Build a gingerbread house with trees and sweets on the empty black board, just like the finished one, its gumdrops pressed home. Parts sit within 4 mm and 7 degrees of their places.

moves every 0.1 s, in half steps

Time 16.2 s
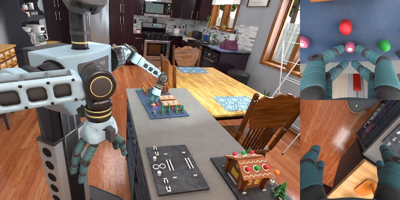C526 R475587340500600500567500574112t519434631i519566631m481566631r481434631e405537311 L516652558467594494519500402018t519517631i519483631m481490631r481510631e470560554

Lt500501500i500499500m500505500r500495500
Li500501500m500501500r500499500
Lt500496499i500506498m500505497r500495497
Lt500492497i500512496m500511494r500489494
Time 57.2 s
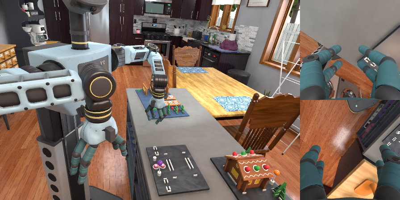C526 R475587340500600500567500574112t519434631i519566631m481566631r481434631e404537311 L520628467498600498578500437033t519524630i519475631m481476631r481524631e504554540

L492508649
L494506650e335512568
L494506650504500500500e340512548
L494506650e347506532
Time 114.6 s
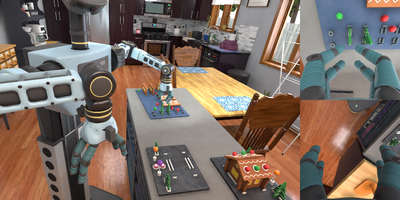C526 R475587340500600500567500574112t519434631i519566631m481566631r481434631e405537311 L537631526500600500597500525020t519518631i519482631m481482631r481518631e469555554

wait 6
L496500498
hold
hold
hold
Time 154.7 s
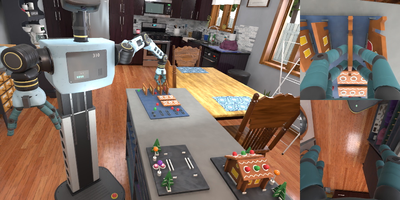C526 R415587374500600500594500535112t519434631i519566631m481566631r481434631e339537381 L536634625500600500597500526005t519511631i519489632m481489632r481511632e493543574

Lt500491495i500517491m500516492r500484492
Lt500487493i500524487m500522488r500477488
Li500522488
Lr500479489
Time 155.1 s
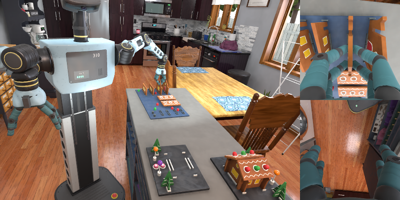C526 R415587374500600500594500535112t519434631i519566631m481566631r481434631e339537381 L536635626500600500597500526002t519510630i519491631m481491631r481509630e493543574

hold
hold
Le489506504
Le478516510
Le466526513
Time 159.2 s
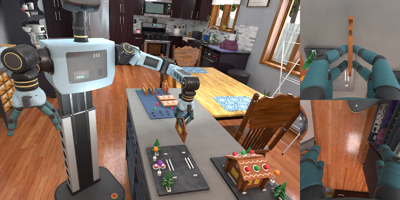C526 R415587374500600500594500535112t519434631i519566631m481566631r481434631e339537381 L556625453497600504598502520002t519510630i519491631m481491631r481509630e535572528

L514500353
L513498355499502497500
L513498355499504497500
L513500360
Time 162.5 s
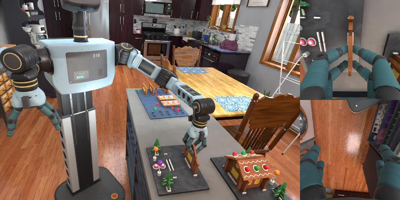C526 R415587374500600500594500535112t519434631i519566631m481566631r481434631e339537381 L560632411499600503598500519002t519510630i519491631m481491631r481509630e528574478

L499502506494500499500
L499502508492500499500
L499504508
L499506508
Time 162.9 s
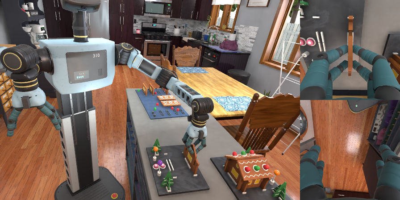C526 R415587374500600500594500535112t519434631i519566631m481566631r481434631e339537381 L560633412500600500598500519002t519510630i519491631m481491631r481509630e529576482

L498508506
L498508506
L498506504
hold
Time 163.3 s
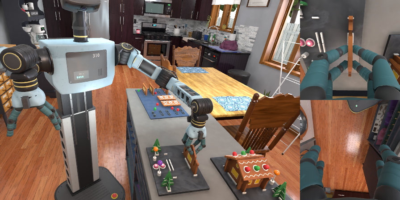C526 R415587374500600500594500535112t519434631i519566631m481566631r481434631e339537381 L560634412500600499598500519002t519510630i519491630m481491630r481509630e529576483

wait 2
Lt500494497i500511495m500511495r500489495
Lt500500501i500499500m500499500r500500501
L498502504t500502500i500498500m500498500r500502500
Lt500504500i500496500m500496500r500504500
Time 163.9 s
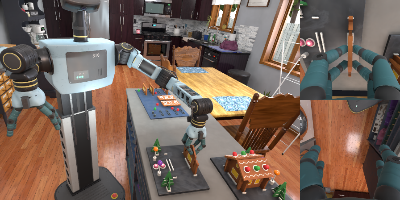C526 R415587374500600500594500535112t519434631i519566631m481566631r481434631e339537381 L560634412500600499598500519006t519511631i519489631m481489631r481511631e529576482

Lt500505500i500496500m500496500r500504500
Lr500504500
Li500496500m500497500r500503500
Lt500501500m500497500
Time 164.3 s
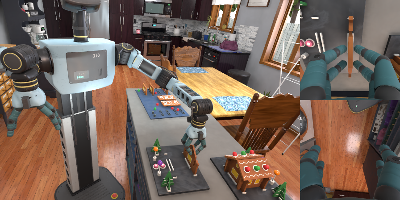C526 R415587374500600500594500535112t519434631i519566631m481566631r481434631e339537381 L560634412500600500598500519014t519516631i519485631m481485631r481515631e529577483

Lt500501500r500502500
hold
L499490502
L499474502
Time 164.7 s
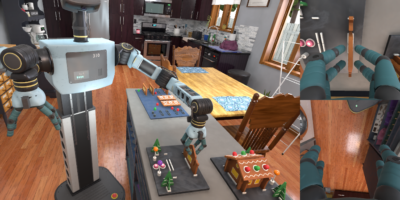C526 R415587374500600500594500535112t519434631i519566631m481566631r481434631e339537381 L560634412500600500598500519017t519517631i519483631m481483631r481517631e529576483

L499454502
L498440504
L500436504
L498438504
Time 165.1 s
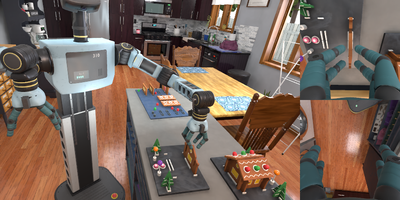C526 R415587374500600500594500535112t519434631i519566631m481566631r481434631e339537381 L560625412500600499598500519017t519517631i519483631m481483631r481517631e531574483

L499444502
L499456502
L499470502
hold
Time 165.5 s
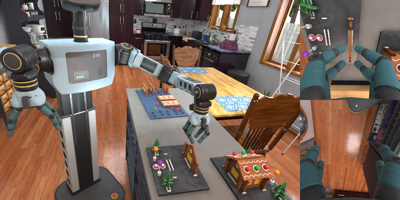C526 R415587374500600500594500535112t519434631i519566631m481566631r481434631e339537381 L560618412500600500598500519017t519517631i519483631m481483631r481517631e532571483

hold
hold
hold
B496502500
B485508499
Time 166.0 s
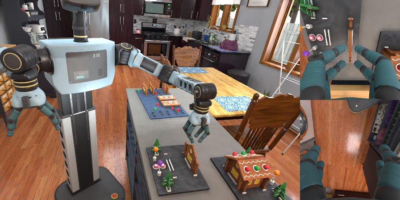C526 R415587374500600500594500535112t519434631i519566631m481566631r481434631e339537381 L560618412500600500598500519017t519517631i519483631m481483631r481517631e532570484

L499496506 B473515499
B468518499
B472516499
B485509499
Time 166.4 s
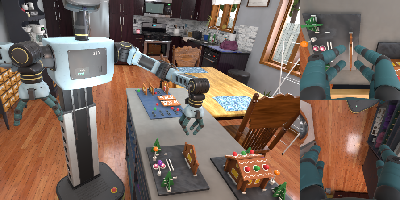C526 R411586389500600499594500534112t519434631i519566631m481566631r481434631e336538395 L557617427500600499598500519017t519517631i519483631m481483631r481517631e529570497

hold
hold
hold
hold
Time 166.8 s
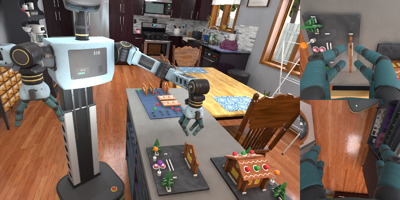C526 R412588387500600501594500534112t519434631i519566631m481566631r481434631e336537396 L557618425499600500598501518017t519517631i519483631m481483631r481517631e529570497

hold
hold
hold
hold
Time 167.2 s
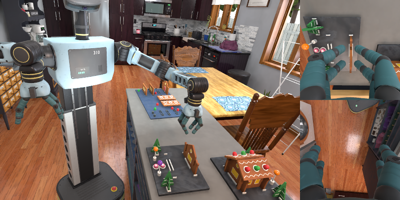C526 R411586389500600500594500534112t519434631i519566631m481566631r481434631e336537396 L557617427500600499598500518017t519517631i519483631m481483631r481517631e529570497

hold
hold
hold
L498498506
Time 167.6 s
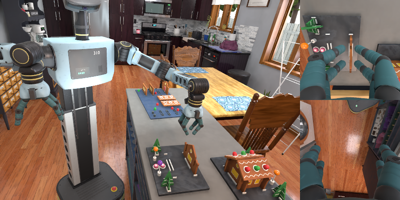C526 R412587388500600500594500534112t519434631i519566631m481566631r481434631e336537396 L557617426500600500598500518017t519517631i519483631m481483631r481517631e529570497

Lt500503500i500498500m500498500r500502500
L499500522
L498500545t500502500i500498500
L497500582
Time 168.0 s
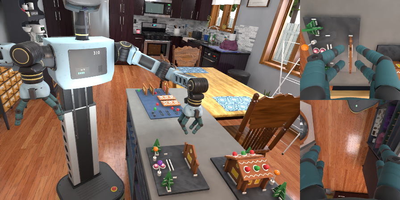C526 R412587388500600500594500534112t519434631i519566631m481566631r481434631e336537396 L557617428500600500598500519021t519519631i519482631m481482631r481519631e530571500

L496500614
L496500635500498500500
L496500644
L495500646501498503500
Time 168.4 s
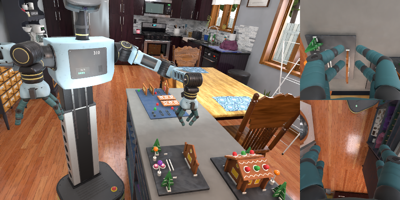C526 R412587389500600500594500534112t519434631i519566631m481566631r481434631e336537396 L557618448501600499598499519022t519519631i519481631m481481631r481519631e534573521

L493500645
L493500647503498503500
L493500647
L494500650
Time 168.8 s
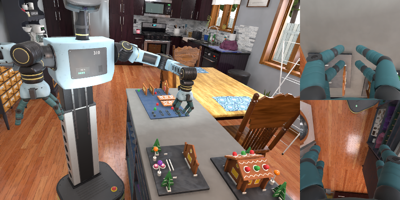C526 R412587389500600500594500534112t519434631i519566631m481566631r481434631e336537396 L556618471500600499598500520022t519519631i519481631m481481631r481519631e532568545

L494500648
L493500647502498501500
L493498647
L493498647
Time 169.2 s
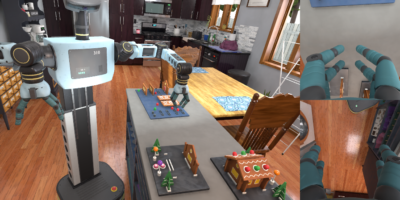C526 R412587389500600500594500534112t519434631i519566631m481566631r481434631e336537396 L555618495501600500598499521022t519519631i519481631m481481631r481519631e524552565

L493498647501498503500
L495498646e418400558
L495498646e418418547
L495498646500498500500
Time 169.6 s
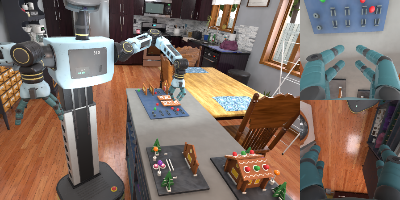C526 R412587389500600500594500534112t519434631i519566631m481566631r481434631e336537396 L554618519500600500598500521022t519519631i519481631m481481631r481519631e511534575

L493500645
L493500647
L493500645502498501500
L493500645
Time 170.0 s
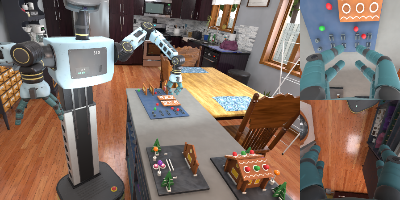C526 R412587389500600500594500534112t519434631i519566631m481566631r481434631e336537396 L554619543500600499598500522022t519519631i519481631m481481631r481519631e498525580

L493500645502496501500
L493500645e450496520
L493498645e454504519
L493500645e463512519
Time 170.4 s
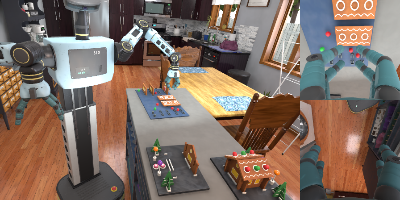C526 R412587389500600500594500534112t519434631i519566631m481566631r481434631e336537396 L553619566500600499597501524022t519519631i519481631m481481631r481519631e490524583

L493500645e469514517
L492500645503498499500e478520516
L492500645
L493500645
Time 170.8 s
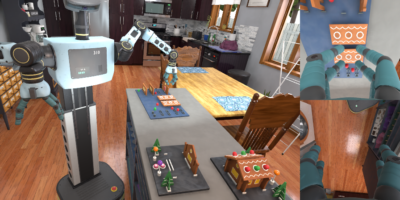C526 R412587389500600500594500534112t519434631i519566631m481566631r481434631e336537396 L552619590500600499597500524022t519519631i519481631m481481631r481519631e485527586

L494500644
L495500642502498501500
L495500642
L496504629503498499500
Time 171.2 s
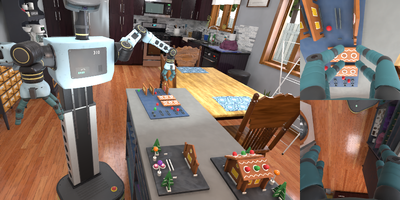C526 R412587389500600500594500534112t519434631i519566631m481566631r481434631e336537396 L551619614499600499597501525022t519519631i519481631m481481631r481519631e487534588

L498508610
L497514577
L498520545
L500518520
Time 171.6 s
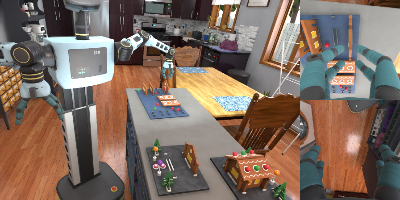C526 R412587389500600500594500534112t519434631i519566631m481566631r481434631e336537396 L551621629500600499597500526022t519519631i519481631m481481631r481519631e491541588

hold
hold
hold
hold
hold
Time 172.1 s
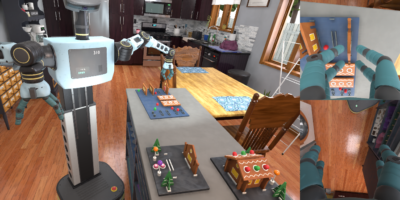C526 R412587389500600500594500534112t519434631i519566631m481566631r481434631e336537396 L551623630500600500597500526022t519519631i519481631m481481631r481519631e492542588

hold
L497500497
hold
L497500497
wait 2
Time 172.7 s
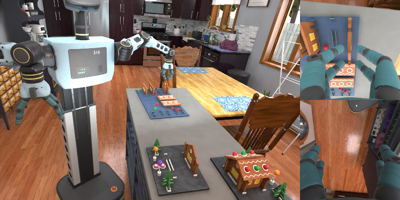C526 R412587389500600500594500534112t519434631i519566631m481566631r481434631e336537396 L551623630500600500597500526022t519519631i519481631m481481631r481519631e492542588

L496516498
L494534498
L497548497
L499552497
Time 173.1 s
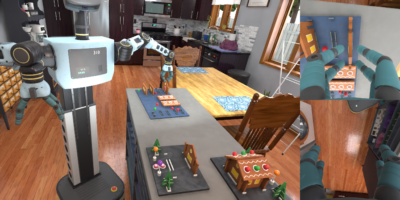C526 R412587389500600500594500534112t519434631i519566631m481566631r481434631e336537396 L550629629500600500597500526022t519519631i519481631m481481631r481519631e493544588

L499544497
L498534499e502526501
L498520499e504518502
Le502510501
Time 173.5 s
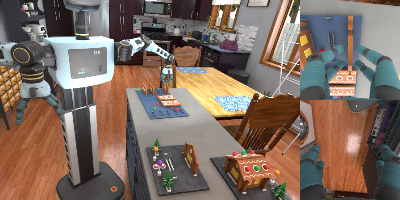C526 R412587389500600500594500534112t519434631i519566631m481566631r481434631e336537396 L550634629500600500597500526022t519519631i519481631m481481631r481519631e494548588

hold
Lt500496500i500504500m500505500r500495500
hold
Lt500496500i500504500r500495500
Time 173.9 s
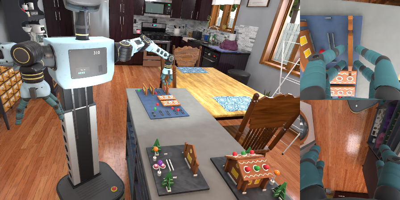C526 R412587389500600500594500534112t519434631i519566631m481566631r481434631e336537396 L550635629500600500597500526016t519516631i519484631m481485631r481515631e494549588

Lt500496500i500504500m500505500r500495500
Lt500496500i500504500m500505500r500495500
Lt500496500i500504500r500495500
Lt500496500i500504500m500505500r500495500
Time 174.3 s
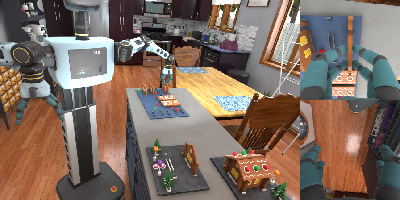C526 R412587389500600500594500534112t519434631i519566631m481566631r481434631e336537396 L550634629500600500597500526006t519511631i519488631m481489631r481511632e494548588

Lt500496500i500504500m500499500r500500499
Lt500499500i500501500m500502499r500498499
Lt500495497i500509496m500511495r500489495
Lt500490495i500517491m500519491r500481491
Lt500486493i500522488m500523488r500477488
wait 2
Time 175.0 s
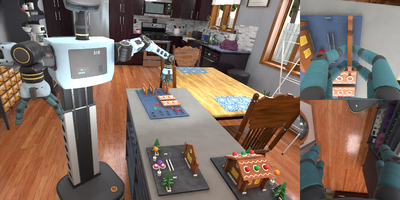C526 R412587389500600500594500534112t519434631i519566631m481566631r481434631e336537396 L550635629500600500597500526002t519509630i519490630m481491631r481509631e494549588

L498486499t500488494
L498470499
L499444493
L497430481
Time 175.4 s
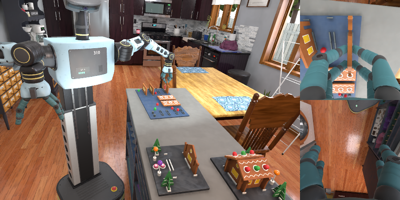C526 R412587389500600500594500534112t519434631i519566631m481566631r481434631e336537396 L550629629500600500597500526002t519509630i519490630m481491631r481509631e493546588

L494440443
L490464402e458434501
L489484371e460436498
L490494358499502502500e471442492
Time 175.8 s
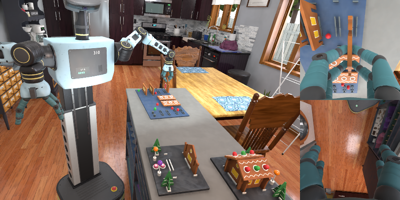C526 R412587389500600500594500534112t519434631i519566631m481566631r481434631e336537396 L549623614500600501597500526002t519509630i519490630m481491631r481509631e487535588

L489498354e481450489
L488500353499502502500
L488502353
L488502353
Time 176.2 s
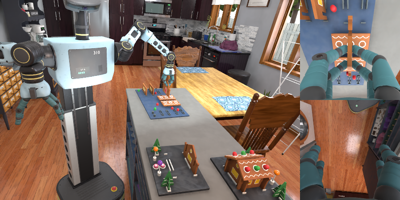C526 R412587389500600500594500534112t519434631i519566631m481566631r481434631e336537396 L548624590499600502597500525002t519509630i519490630m481491631r481509631e485527586

L488502353498502499500
L488502353e522480484
L488502353e529488484
L489502354497502501500e537496485
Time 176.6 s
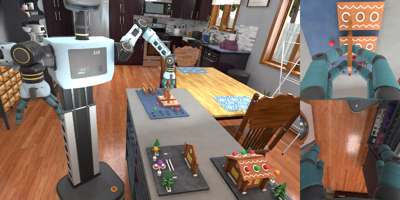C526 R412587389500600500594500534112t519434631i519566631m481566631r481434631e336537396 L547624566500600502597500524002t519509630i519490630m481491631r481509631e488522583

L488502353e545502482
L489500354499502502500e551510483
L489502356e558520482
L489502356e565530480
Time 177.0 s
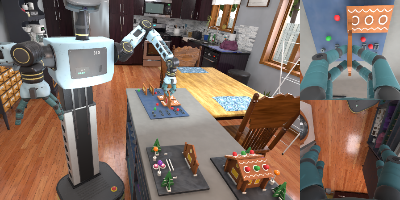C526 R412587389500600500594500534112t519434631i519566631m481566631r481434631e336537396 L545624543499600503597500523002t519509630i519490630m481491631r481509631e496523580

L487502355498502499500e570542478
L489500356
L488500357
L488500357498502499500
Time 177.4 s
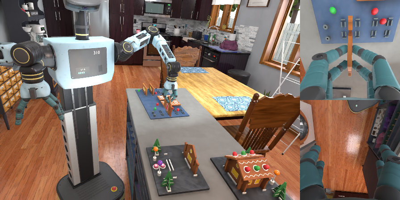C526 R412587389500600500594500534112t519434631i519566631m481566631r481434631e336537396 L544625519499600503597500522002t519509630i519490630m481490631r481509631e509531576

L488502357
L489500356
L489500356500500500500
L489500356
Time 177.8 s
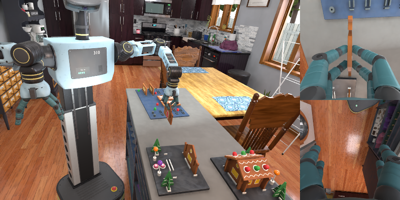C526 R412587389500600500594500534112t519434631i519566631m481566631r481434631e336537396 L542625495499600503598500522002t519509630i519490630m481490631r481509631e522549567

L488500357500502500500
L488500357
L488500357e533598368
L489502356e524578360
